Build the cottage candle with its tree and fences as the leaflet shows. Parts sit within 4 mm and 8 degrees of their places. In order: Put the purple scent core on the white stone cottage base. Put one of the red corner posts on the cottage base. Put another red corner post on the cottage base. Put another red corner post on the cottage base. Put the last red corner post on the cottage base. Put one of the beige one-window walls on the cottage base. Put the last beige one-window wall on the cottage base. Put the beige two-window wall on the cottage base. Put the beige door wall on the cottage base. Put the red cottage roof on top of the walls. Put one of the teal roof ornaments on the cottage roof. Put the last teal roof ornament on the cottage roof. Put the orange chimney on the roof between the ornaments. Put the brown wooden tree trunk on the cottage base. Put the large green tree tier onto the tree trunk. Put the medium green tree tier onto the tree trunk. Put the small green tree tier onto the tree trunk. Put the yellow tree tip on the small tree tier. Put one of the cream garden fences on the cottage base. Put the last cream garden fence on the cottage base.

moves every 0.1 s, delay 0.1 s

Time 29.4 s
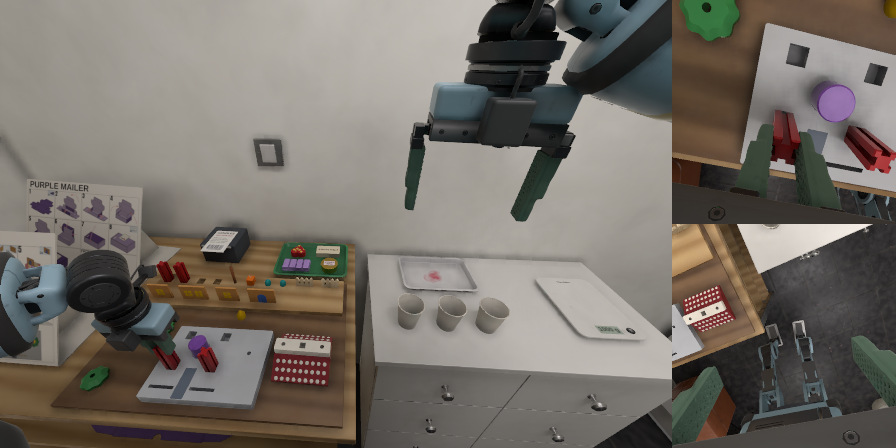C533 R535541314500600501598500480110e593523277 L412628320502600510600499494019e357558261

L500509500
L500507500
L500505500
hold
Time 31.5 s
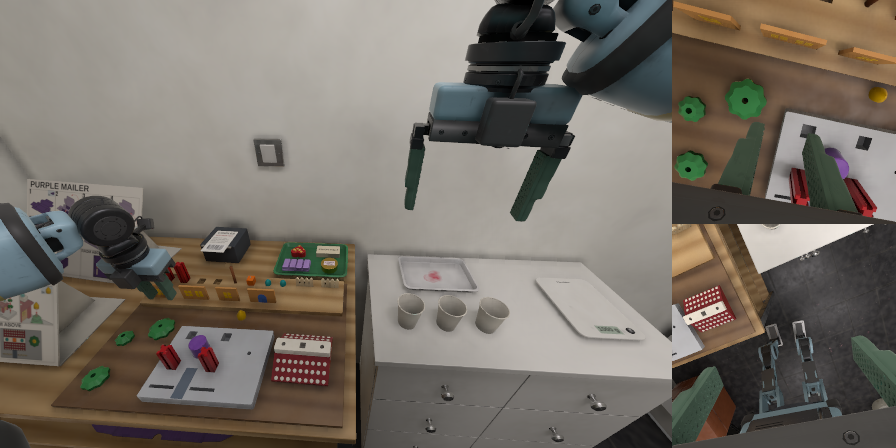C533 R535541314500600501598500480110e593523277 L401616347502599513600499494034e361558270

L480508548503500501500
L480508548
L480508548502500501500
L481508546502500501500
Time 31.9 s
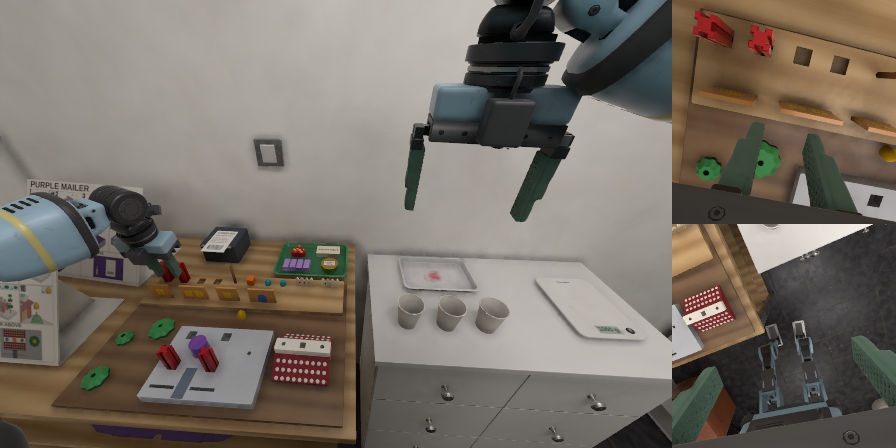C533 R535541314500600501598500480110e593523277 L392619370502599515600499494034e371562286

L483508542503500501500
L486508533e526502525
L491509521e519501517
L495507511
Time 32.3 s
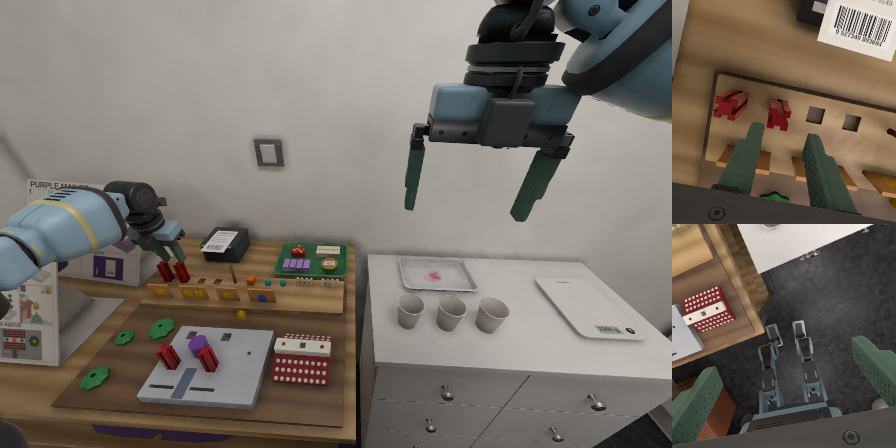C533 R535541314500600501598500480110e593523277 L386623383502599517600499494034e380563295

hold
hold
hold
hold
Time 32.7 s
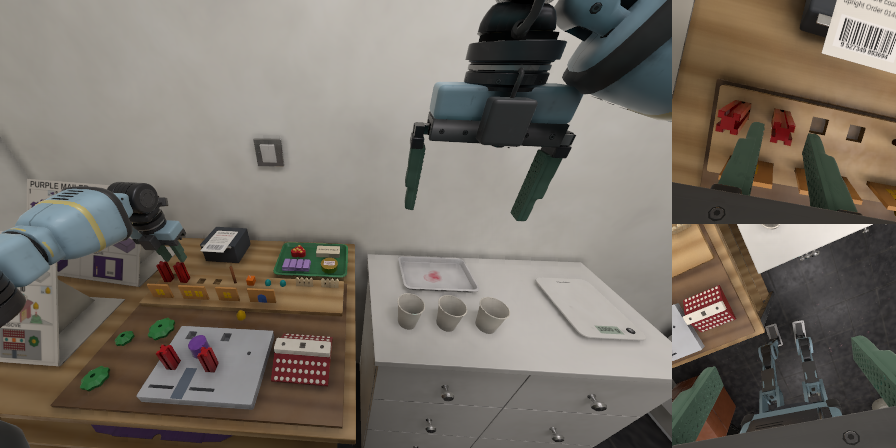C533 R535541314500600501598500480110e593523277 L385624385502598518600500494034e383564298

L500506500
L500512500
L500517500
L500517500
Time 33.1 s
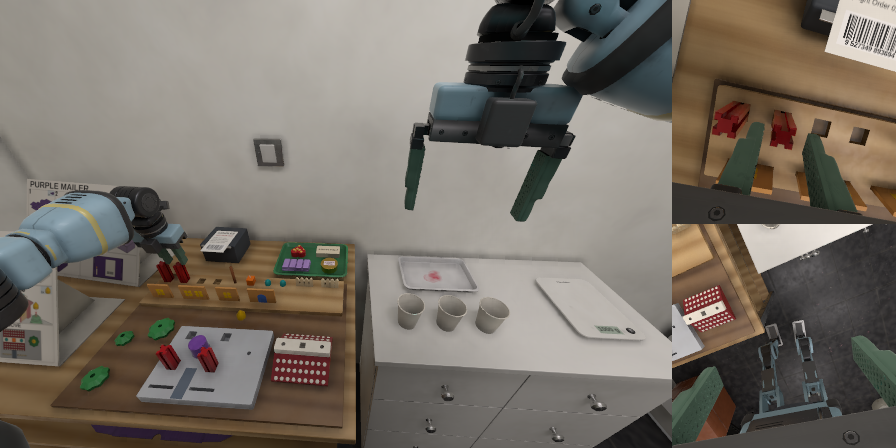C533 R535541314500600501598500480110e593523277 L385627385501598518600500494034e383565298

L500513500
L500509500
hold
hold
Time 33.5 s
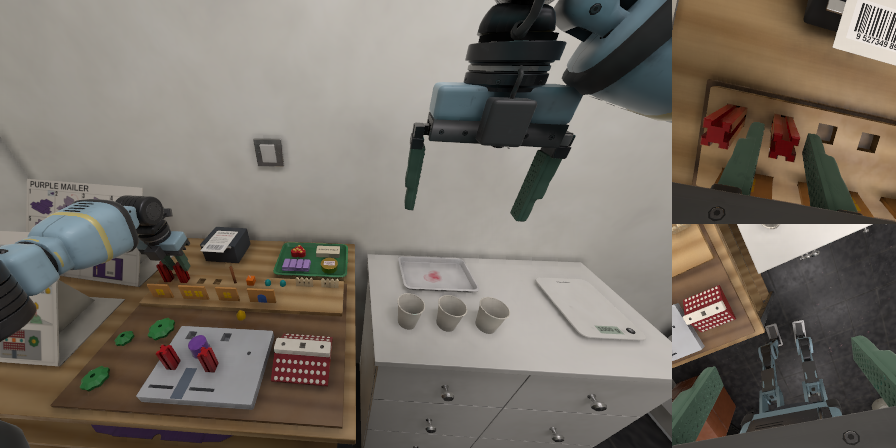C533 R535541314500600501598500480110e593523277 L385632385502598518600500494034e384567298

L500500500500499500478
hold
hold
hold
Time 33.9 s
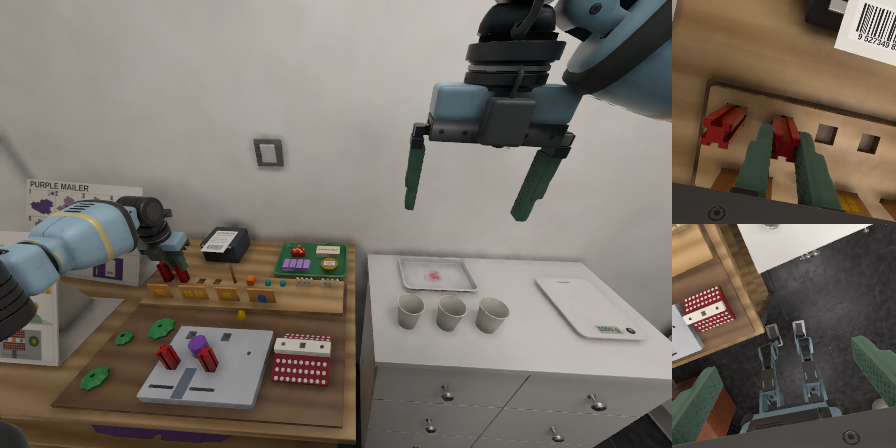C533 R535541314500600501598500480110e593523277 L385632385501598518600500495019e384567298

hold
L500500500500500500492
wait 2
L500491500
L501479499
L506466494
L513461486
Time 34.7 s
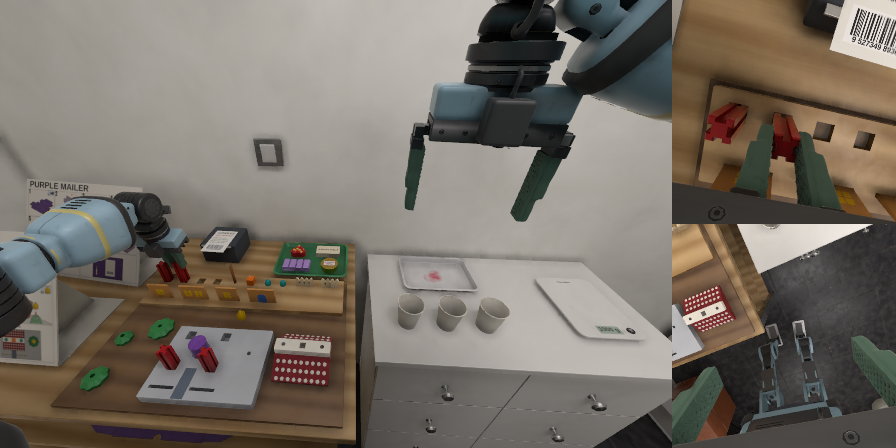C533 R535541314500600501598500480110e593523277 L386628384501598518600500494019e383566297

L523466477
L531477470e478488479
L535488465
L537496463
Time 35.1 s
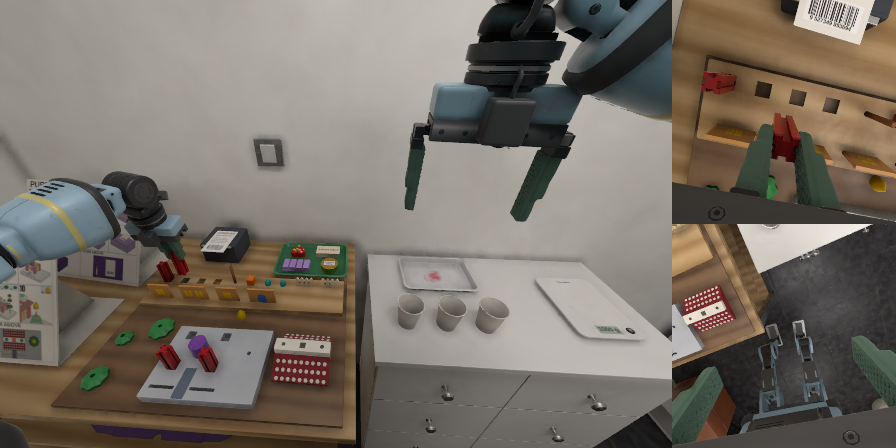C533 R535541314500600501598500480110e593523277 L396613374501598519600500495019e373559288

L539502463
L539504463
L539505463
L538506463
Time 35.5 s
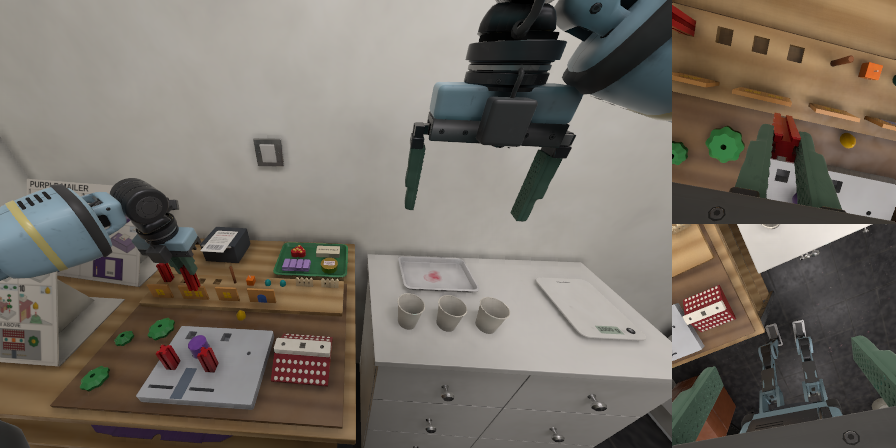C533 R535541313500600501598500480110e593523277 L411613360501598519600500494019e369560283

L537509463
L537511464
L532515469e502502502
L527520475
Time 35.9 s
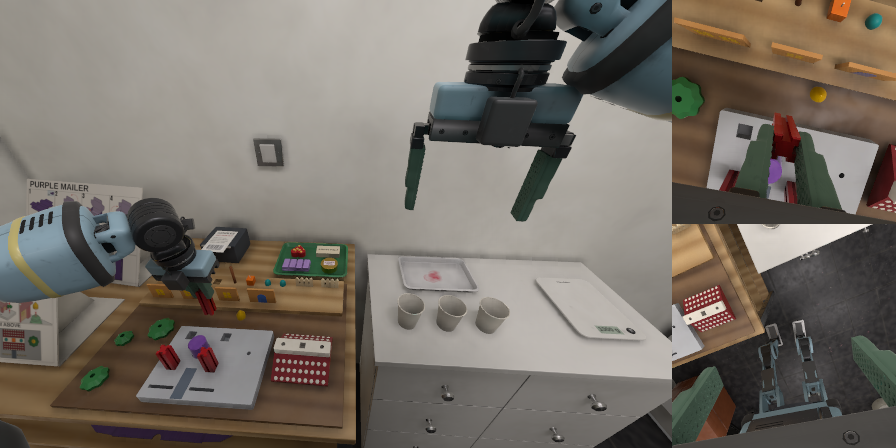C533 R535541313500600501598500480110e593523277 L427616344501598518600500495019e368561282

L517519485
L507517493
L501509498
L500503500500501500500
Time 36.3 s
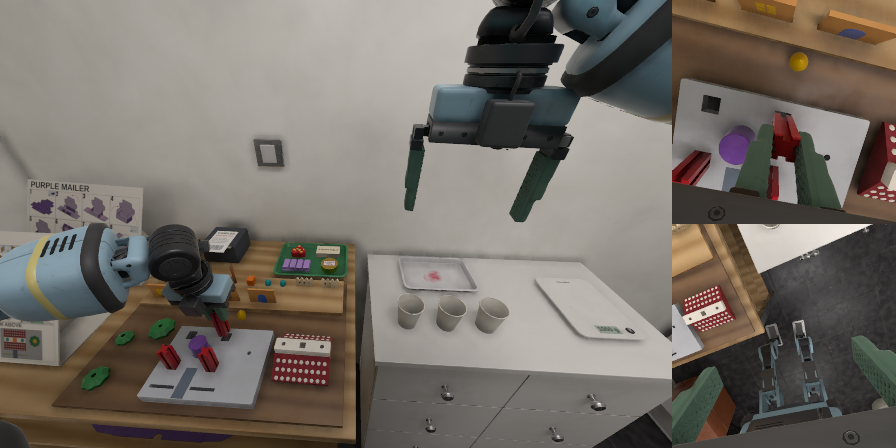C533 R535542314500600501598500480110e593523277 L435625336502598518600499494019e369563283

hold
hold
L500502500500499500500
L499504500
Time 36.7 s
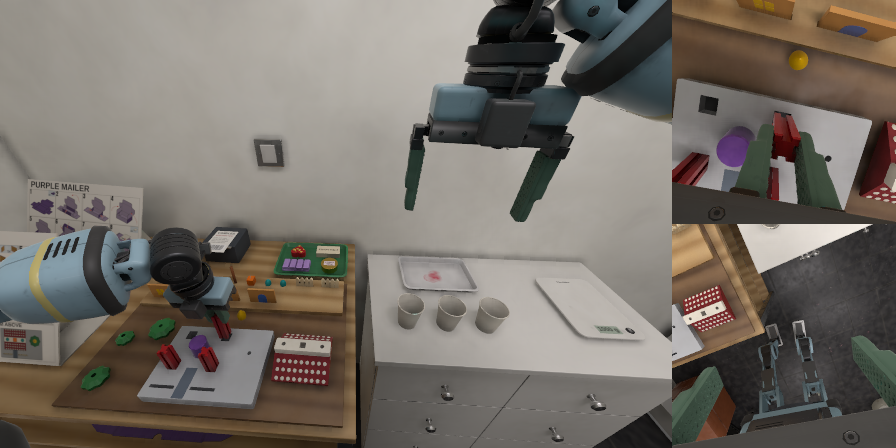C533 R535541314500600501598500480110e593523277 L435625337502598518600499494019e369564283

L499505500
L500505501500500499500
L500506500
L500506500
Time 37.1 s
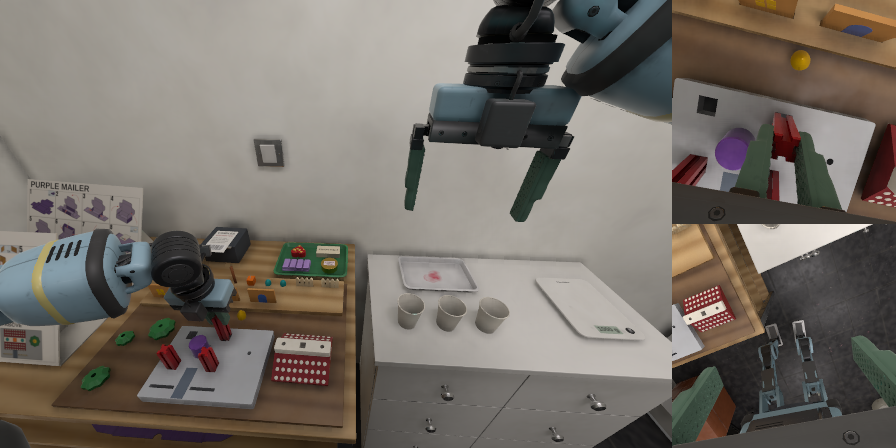C533 R535541314500600501598500480110e593523277 L434627337502598518600499494019e369564283

L500508500
L500508500
L500507500
L500505500
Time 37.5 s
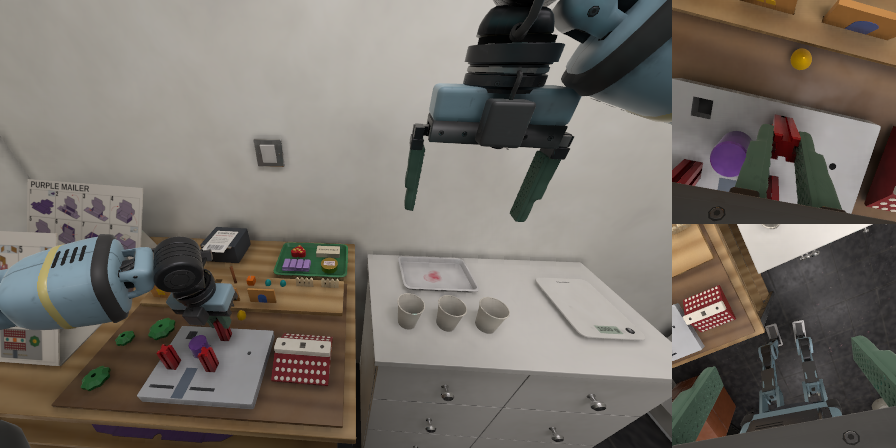C533 R535541314500600501598500480110e593523277 L434630337503598518600498494019e370565283

L500503500
hold
hold
L500501500500500500515
hold
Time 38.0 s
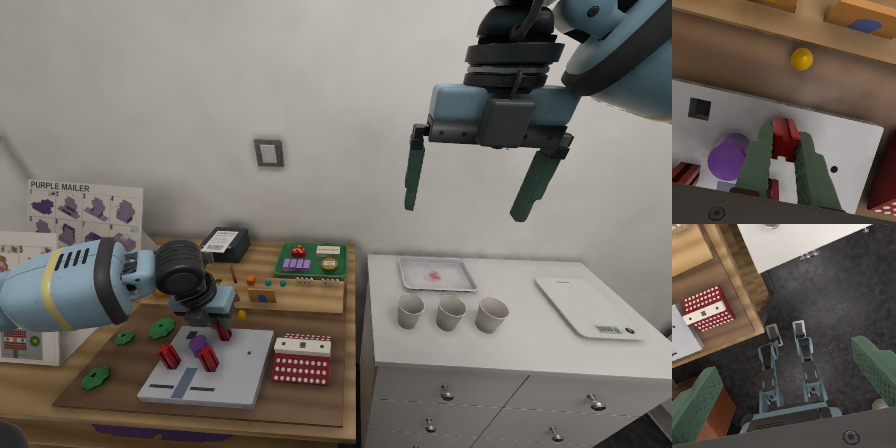C533 R535541314500600501598500480110e593523277 L434632337502598518600498494019e370566283

hold
hold
L500495500
L500486500
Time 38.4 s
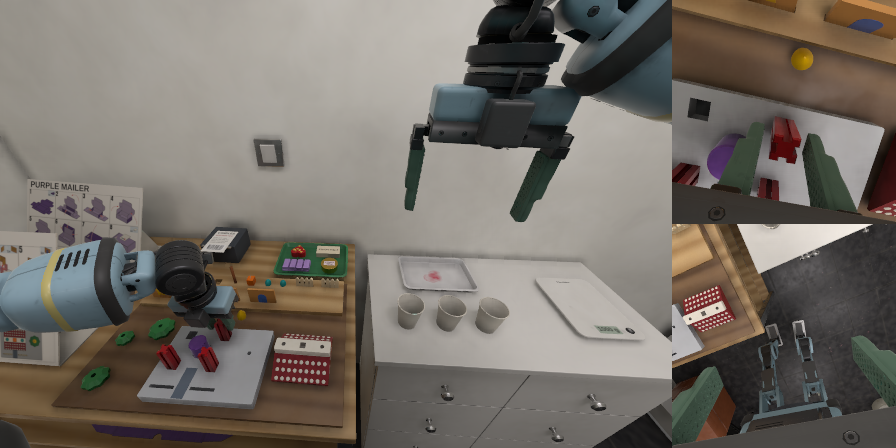C533 R535541314500600501598500480110e593523277 L434632337502598518600498494034e370566283

L499474501
L496464504501500500500
L487463510502500500500
L475468519503500500500
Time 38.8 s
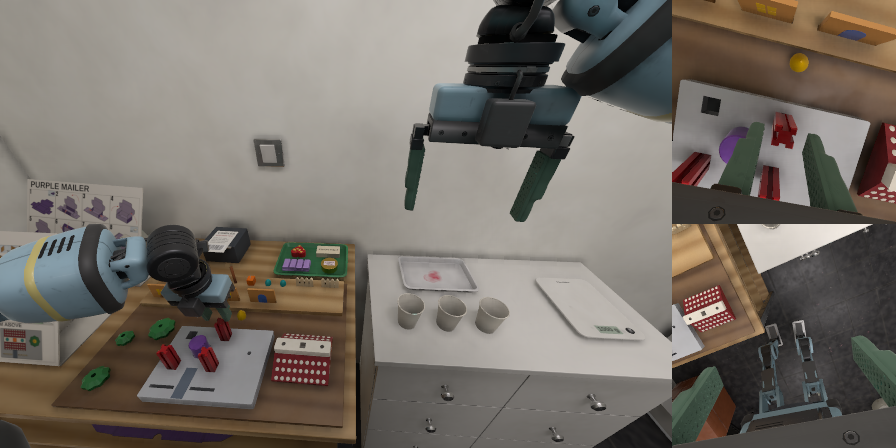C533 R535541314500600501598500480110e593523277 L433620338502598519600499494034e368562282

L465479527503500500500
L461490531503500500500e494493492
L460500532503500500500
L459505533503500500500
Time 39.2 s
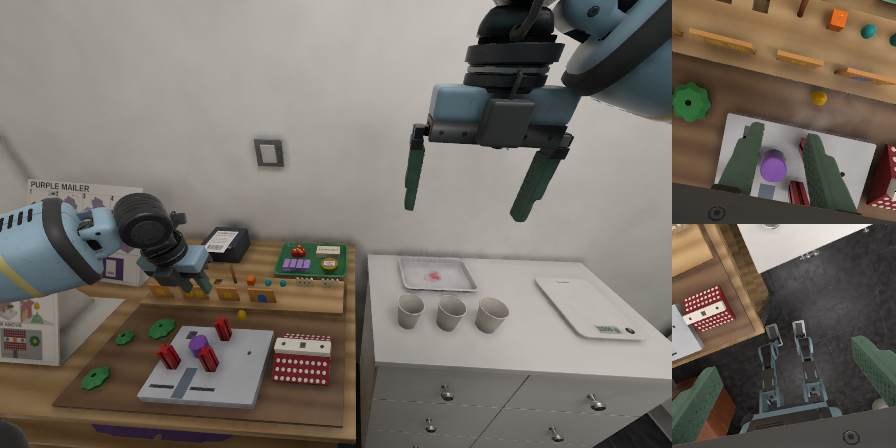C533 R535541314500600501598500480110e593523277 L418612349502597523600499494034e365559278

L459507532503500500500
L459508532504500500500
L459508532504500500500
L460509532503500500500
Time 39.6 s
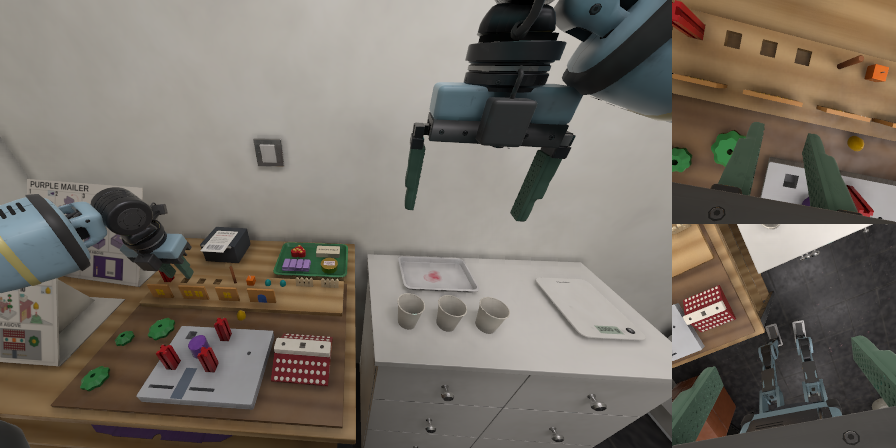C533 R535541314500600501598500480110e593523277 L400615363503596528600499494034e366560278

L461509533503500501500
L460509533504500501500e510502514
L462509531504500500500
L465509528503500500500
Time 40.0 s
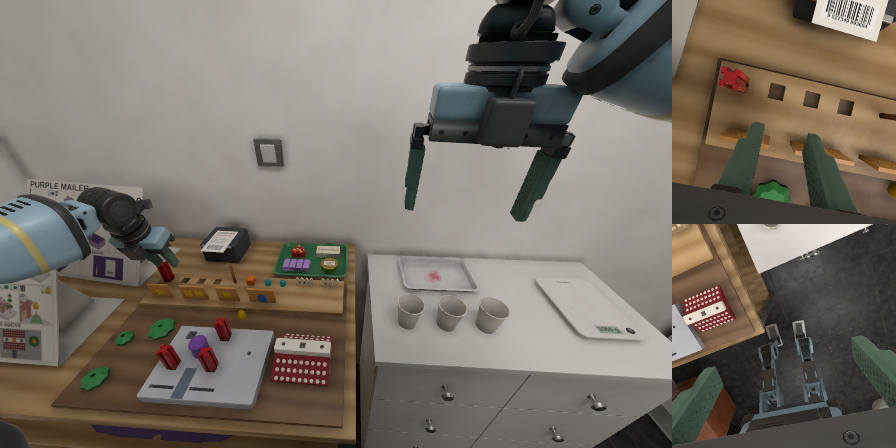C533 R535541314500600501598500480110e593523277 L385619376503595531600499494034e368561282

L474510521502500501500
L484509514502500501500
L492507507
hold
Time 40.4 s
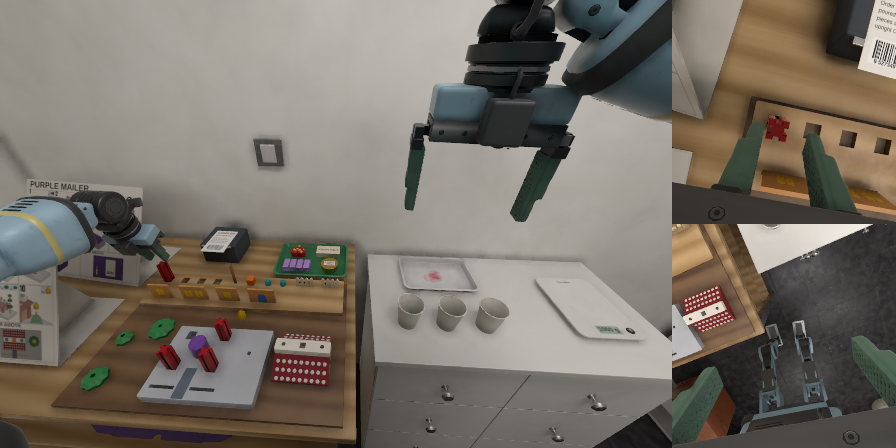C533 R535541314500600501598500480110e593523277 L374622385503594534600500494034e374564289

L500501501
hold
hold
hold
L500505500
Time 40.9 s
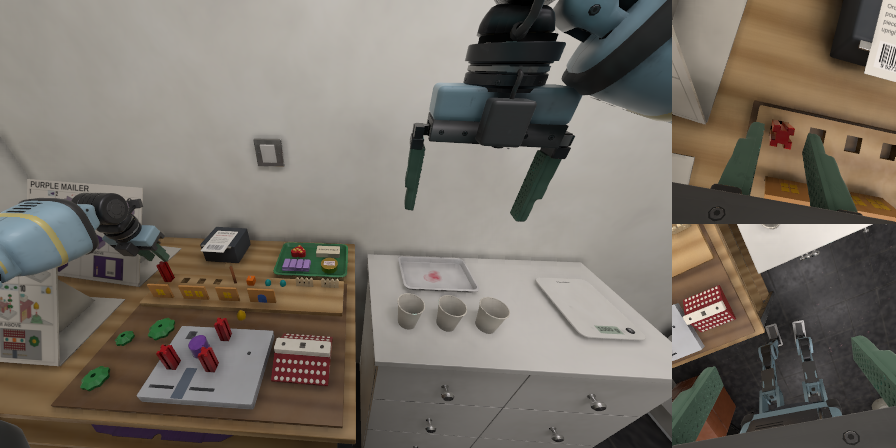C533 R535541314500600501598500480110e593523277 L373624386502594535600500494034e374564289

L501511501
L501516501
L501517501
L500514500
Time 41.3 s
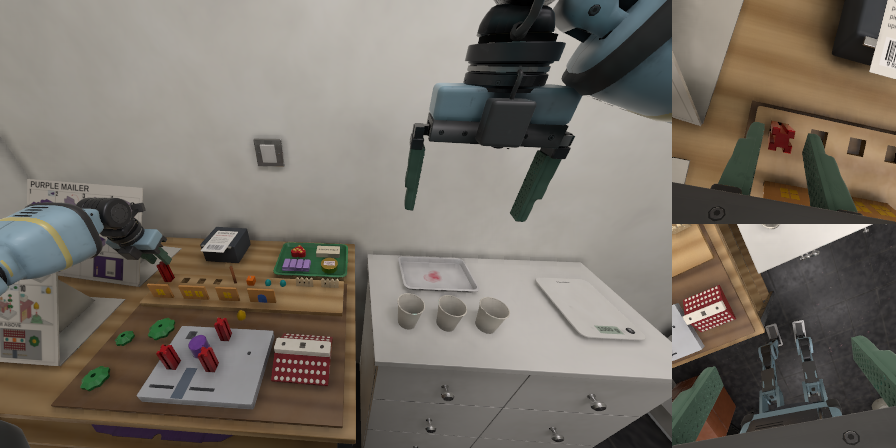C533 R535541314500600501598500480110e593523277 L373629386502594534600500494034e376567290

L500508500
hold
L500501500
L500500500500500500478
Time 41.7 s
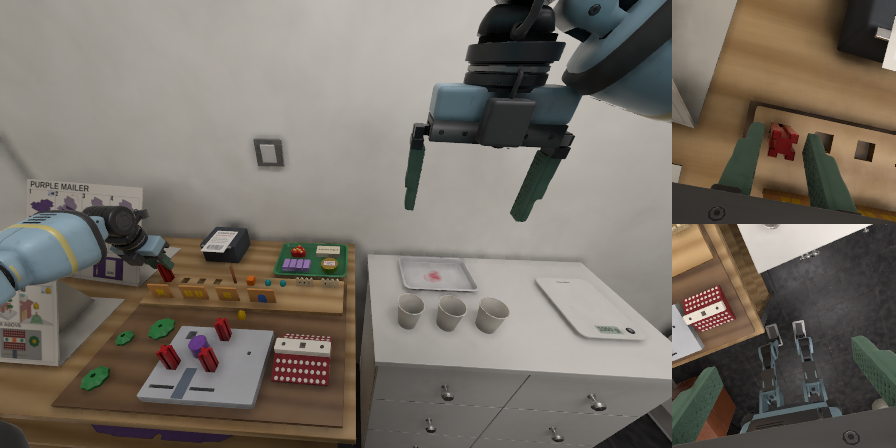C533 R535541314500600501598500480110e593523277 L373632386503594535600500494034e376567290

hold
L500500500
hold
hold
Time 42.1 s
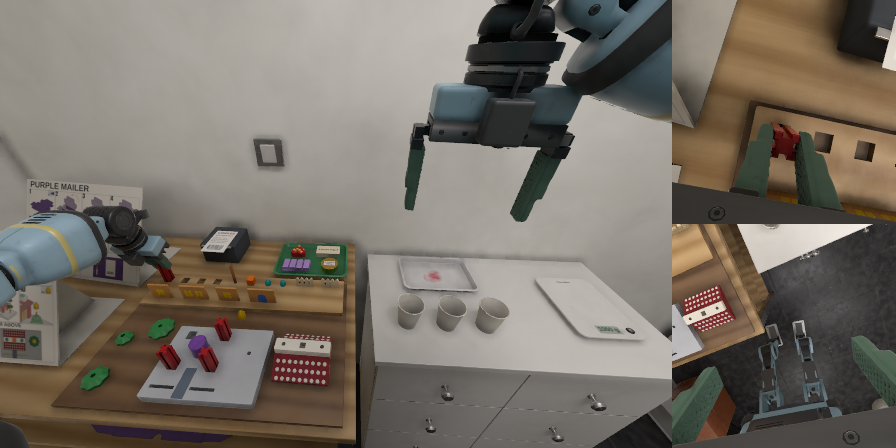C533 R535541314500600501598500480110e593523277 L373632386503594535600500494019e376567290

L500500500500500500492
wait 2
L500491500500499500500
L500481499500497500500
L501474498500491499500
L503473495500485499500
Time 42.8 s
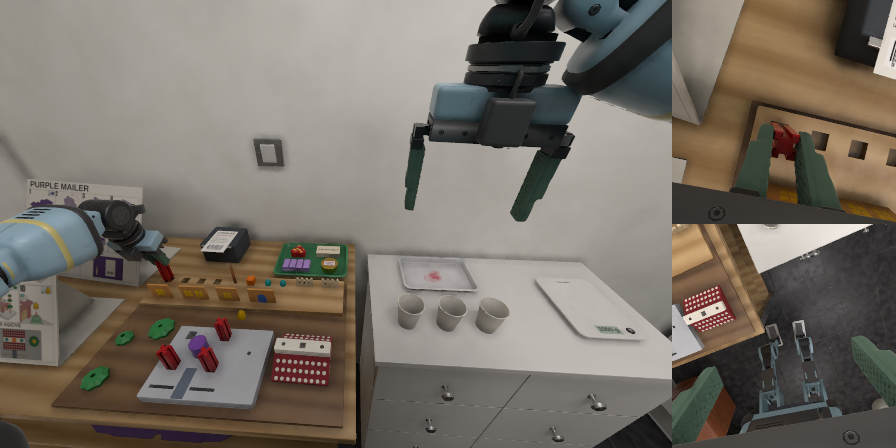C533 R535541314500600501598500480110e593523277 L373627386501594535600500497019e375566290

L506474490500482500500
L510478486500481500500e489487489
L514483483499481500500
L516487481499482500500
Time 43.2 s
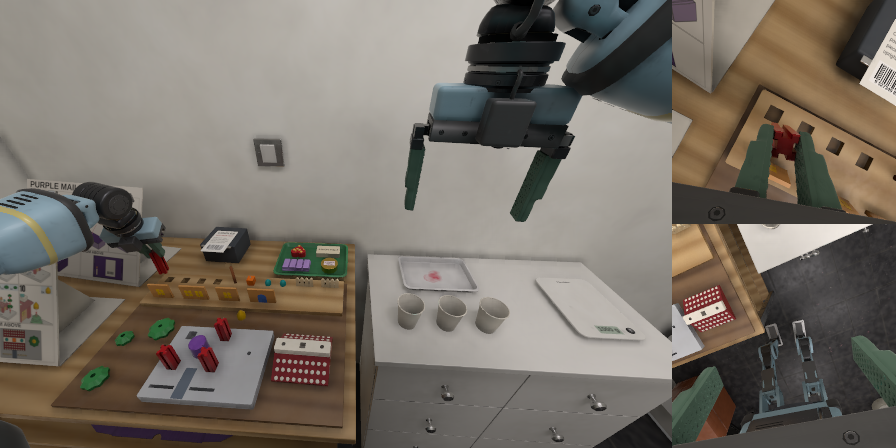C533 R535541314500600501598500480110e593523277 L377616381492594534597499524019e371561286

L518492479500482500500
L518495478500481499500
L519498477500482499500
L519499477499482500500
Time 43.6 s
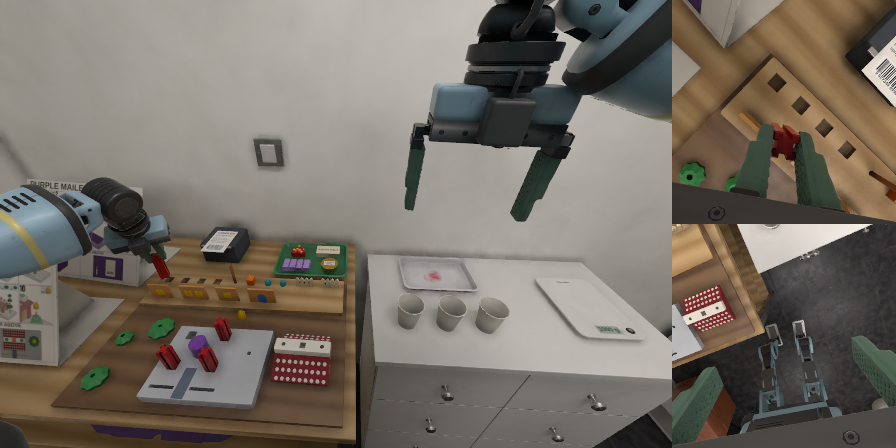C533 R535541314500600501598500480110e593523277 L385612371483594530586499552019e367559281

L519501477499481500500
L519502478500481499500
L520503477500482499500
L519503477500482500500
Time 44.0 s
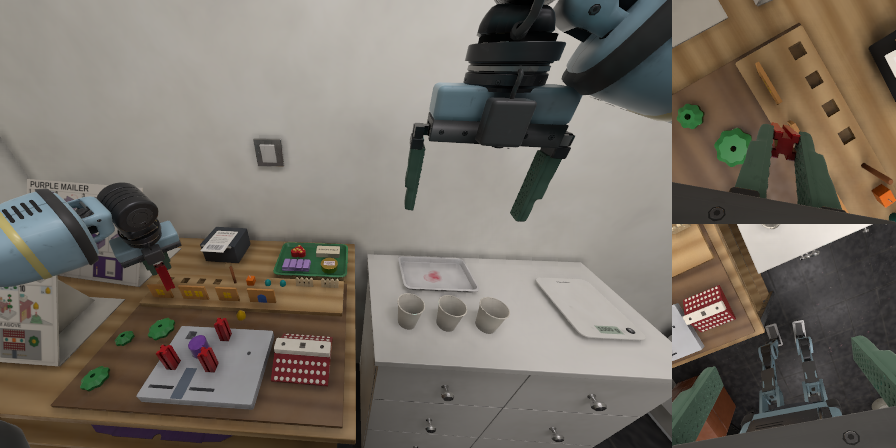C533 R535541314500600501598500480110e593523277 L392613362477594525571499571019e367559280

L519503477499481500500
L520504477499481500500
L520504478500482500500
L520505478500482500500e504499505
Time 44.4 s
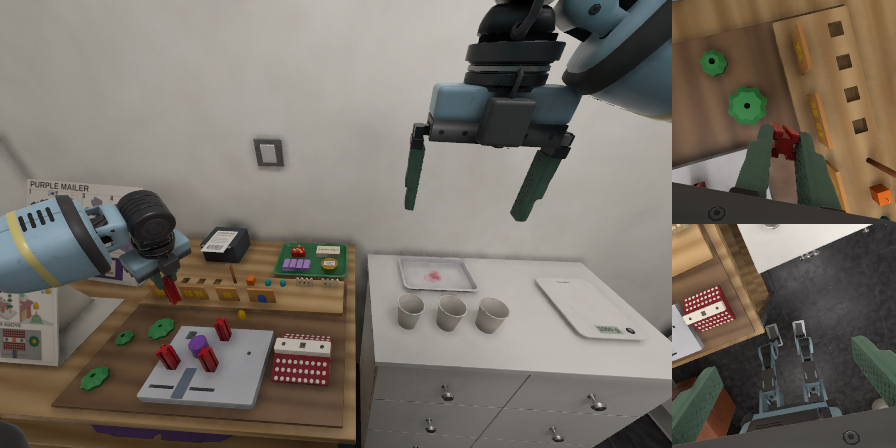C533 R535541314500600501598500480110e593523277 L401614352471594517549499587019e368560282

L519507477500482499500
L519509478500481500500
L518514479499481500500
L516515482499483500500
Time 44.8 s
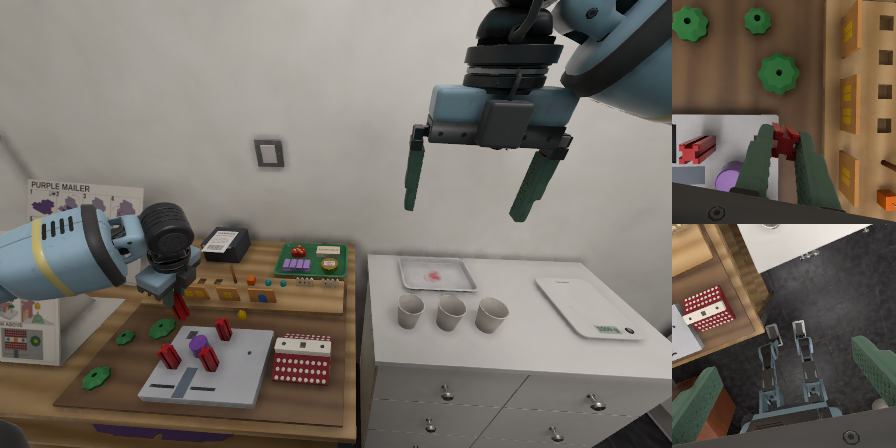C533 R535542314500600501598500480110e593523277 L410619342467594508520499598019e371562285

L510516487500487500500
L505515493500492500500
L502509498500496499500
hold
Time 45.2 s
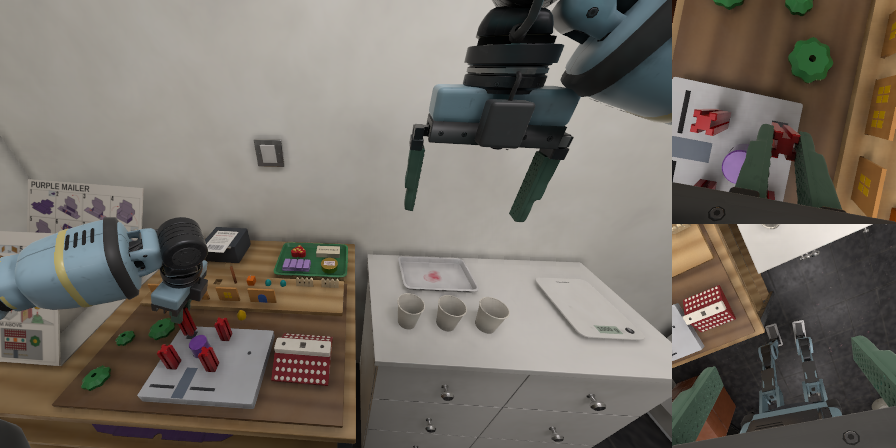C533 R535542314500600501598500480110e593523277 L413624338466594503507499600019e372564287

L500500500500500500500
hold
L500501500
L499503500500500501500
L498505500501499501500
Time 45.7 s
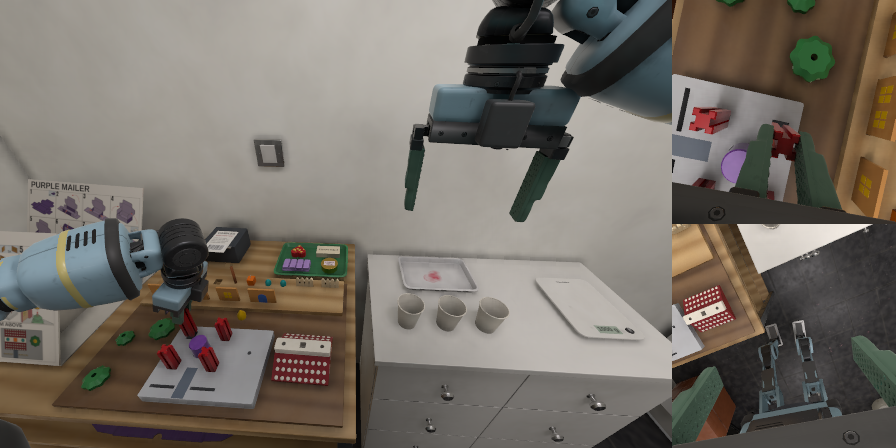C533 R535542314500600501598500480110e593523277 L413625338467594503506499600019e372565287

L498506500
L499505500
L500505500
L500507500
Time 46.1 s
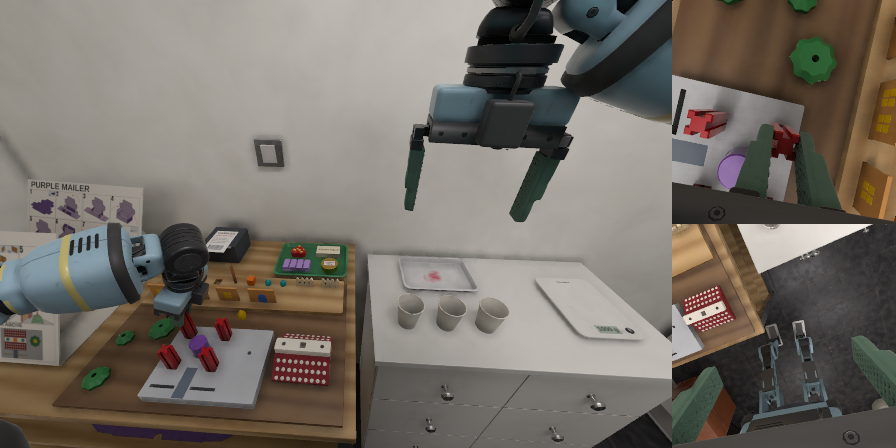C533 R535542314500600501598500480110e593523277 L412627338466594503505499600019e372565286

L499509500
L499509500
L499507500
L500505500500500501500
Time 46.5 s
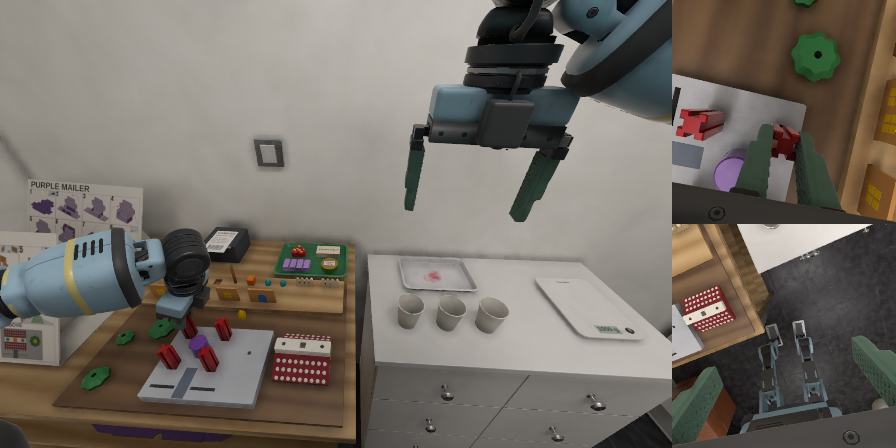C533 R535542314500600501598500480110e593523277 L412630338466594503505499600019e372566286

hold
hold
hold
L499502500500500500515
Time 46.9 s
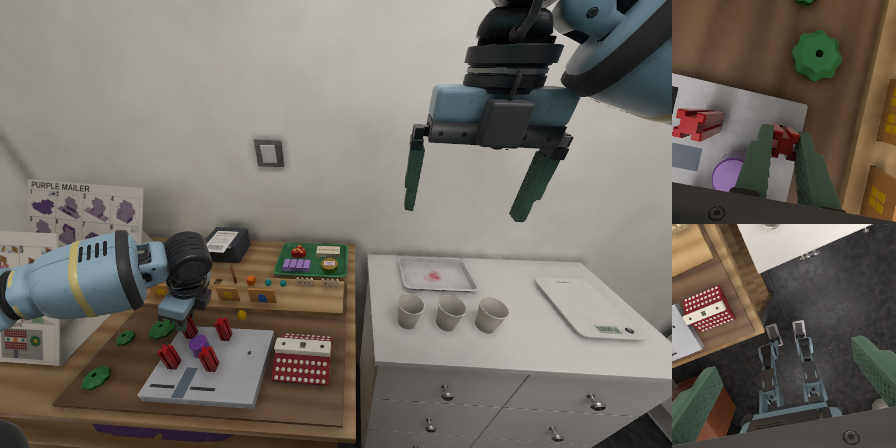C533 R535542314500600501598500480110e593523277 L413631338466594503505498600019e372567287

hold
hold
hold
L500494500
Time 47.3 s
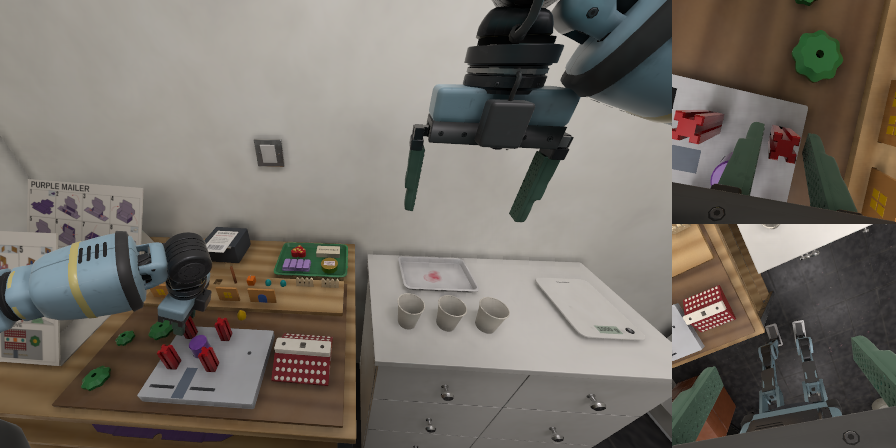C533 R535542314500600501598500480110e593523277 L412632338466594503505499600034e372567287

L500485500
L498475503500500498500
L493467507499500495500
L483470515499500492500
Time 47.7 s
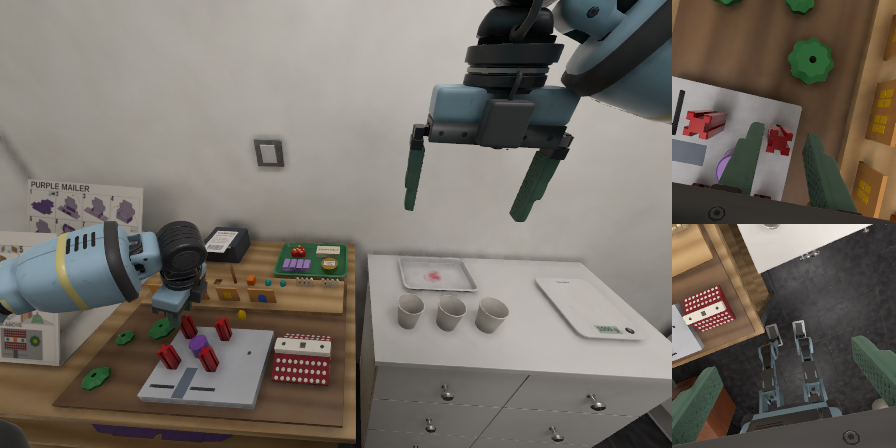C533 R535542314500600501598500480110e593523277 L411622339469595503505499600034e371564285

L472483525499500491500e492489492
L465497532499500490500
L463507534499501490500
L463512533500501490485
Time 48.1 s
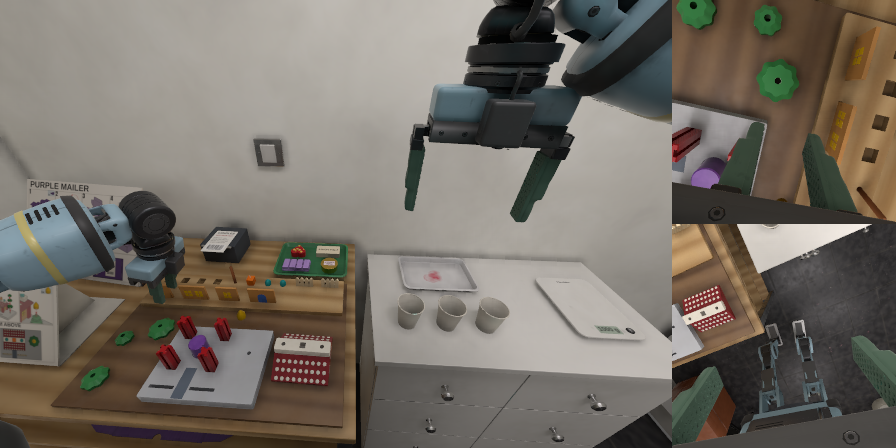C533 R535541314500600501598500480110e593523277 L397618351483599501506500600034e369561283

L464515533500500491500
L465516531500500491500
L469516529500501492500
L475515523500501494500
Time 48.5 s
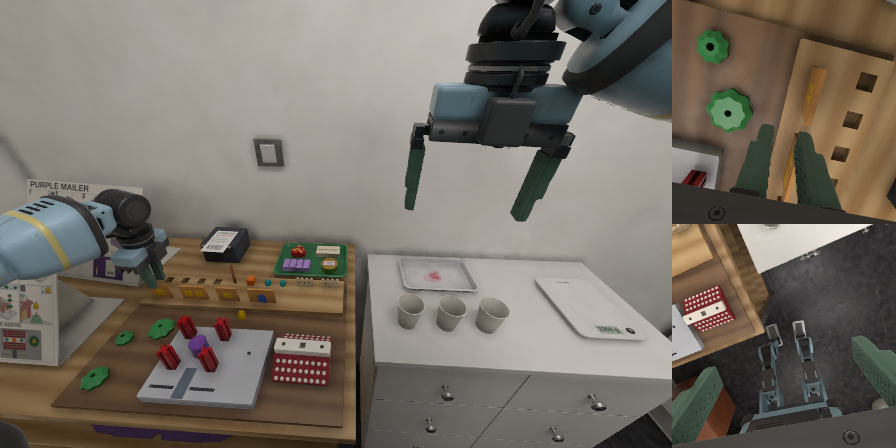C533 R535541314500600501598500480110e593523277 L384624363495600500506500600019e371563286

L485512515500500496500
L493508507
L498504502
hold
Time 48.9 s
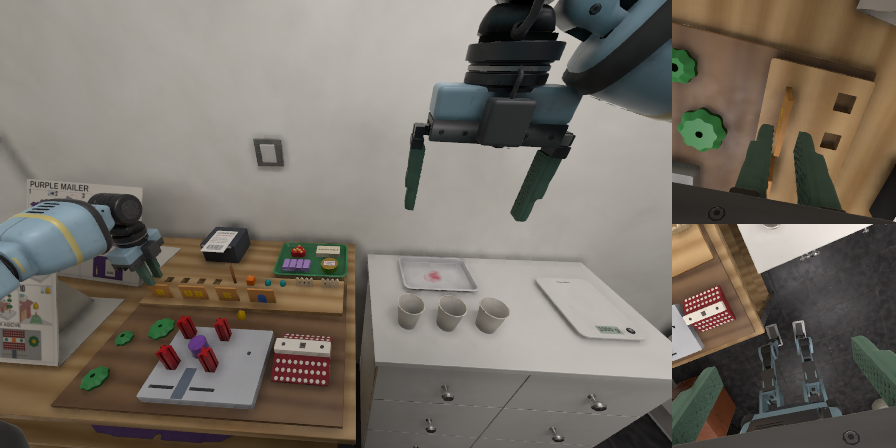C533 R535541314500600501598500480110e593523277 L378629369500600500506500600019e377566291

hold
hold
L500506500
L501512499
L501517500
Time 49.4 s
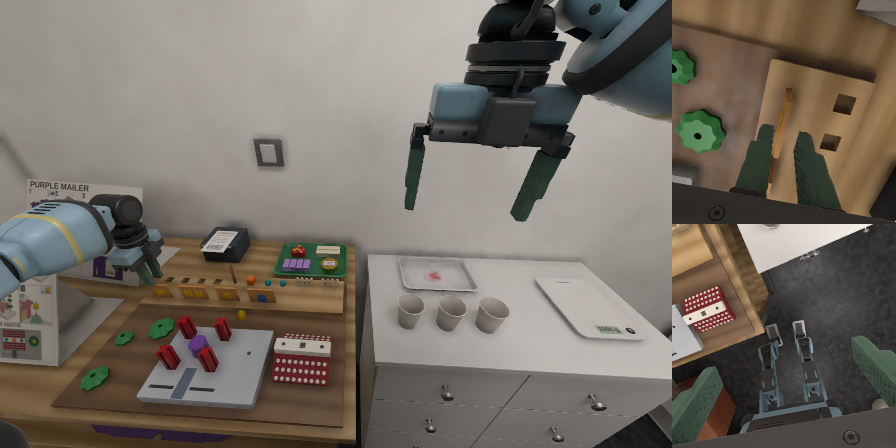C533 R535541314500600501598500480110e593523277 L378630369500600500506500600019e377567291

L500517500
L500514500
L500508500
L500504500
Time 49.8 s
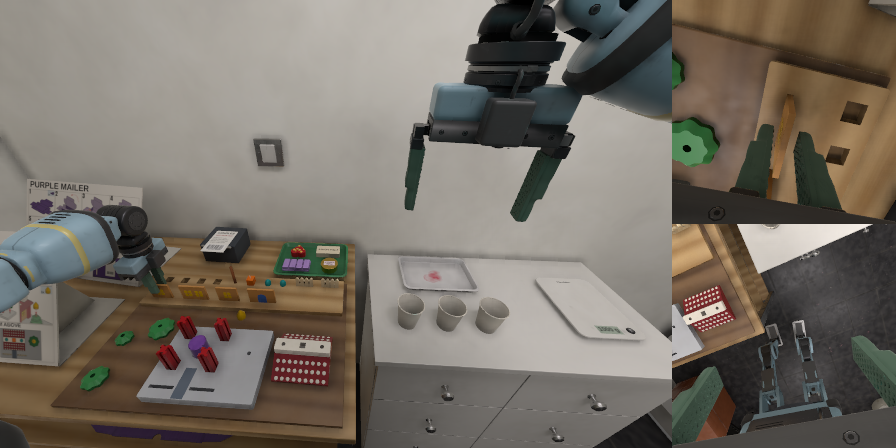C533 R535541314500600501598500480110e593523277 L378637369500600500506500600019e378569292

hold
hold
L500500500500501500481
hold
